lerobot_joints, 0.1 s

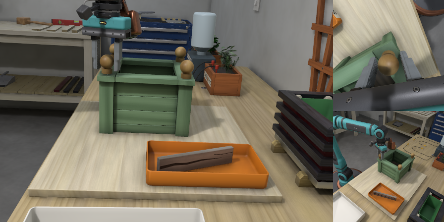R joints -14 -14 104 0 90 -56, 494 105 201, 0 -1 -100, -94 35 -1, 44. Camera 542 -795 396, 12 94 -33, 99 -10 6
{"j1.pos": -13.8, "j2.pos": -14.4, "j3.pos": 104.0, "j4.pos": -0.4, "j5.pos": 90.2, "j6.pos": -55.7, "grip.pos": 40}

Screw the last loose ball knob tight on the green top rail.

{"j1.pos": -13.6, "j2.pos": -14.4, "j3.pos": 104.0, "j4.pos": 0.0, "j5.pos": 90.4, "j6.pos": -94.9, "grip.pos": 40}
